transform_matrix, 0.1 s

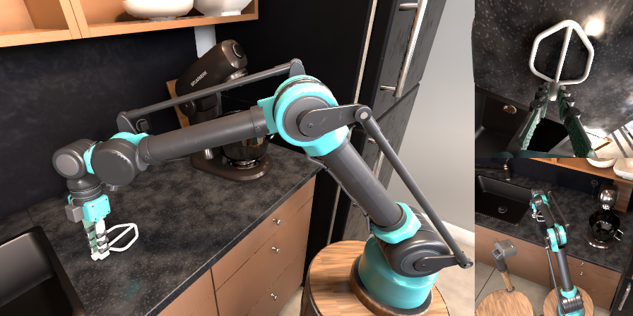R 243 741 21, -15 8 -99, -48 -87 0, 16. Camera -212 367 541, 86 0 -51, -3 -100 -5
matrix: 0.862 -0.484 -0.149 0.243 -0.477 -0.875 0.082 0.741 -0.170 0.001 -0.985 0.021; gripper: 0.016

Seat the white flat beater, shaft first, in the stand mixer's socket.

matrix: 0.862 -0.484 -0.150 0.244 -0.477 -0.875 0.083 0.740 -0.171 0.000 -0.985 0.031; gripper: 0.000
